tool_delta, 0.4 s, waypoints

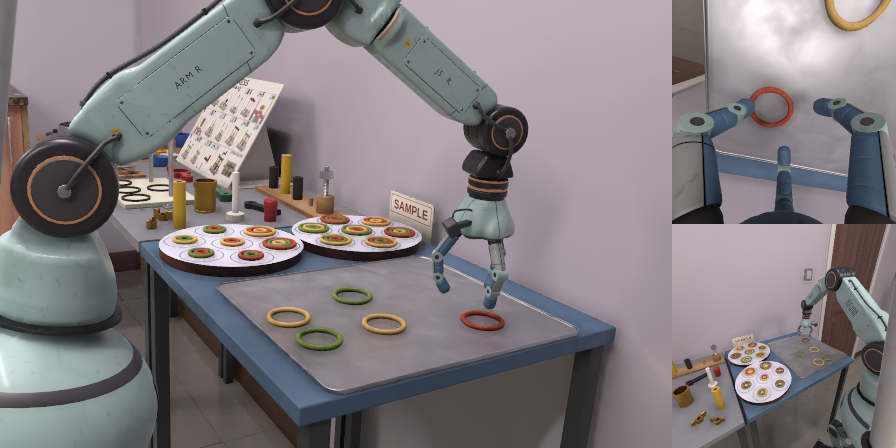R 238 363 993, -1 100 1, -30 -1 95, 76, tips 0 -46 147, 40 23 147, -40 23 146. Base. Camera 419, 1 26 96, 100 -5 0

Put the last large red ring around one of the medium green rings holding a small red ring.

R490482519501500498501t500501500i500500500m499500500 B500500500
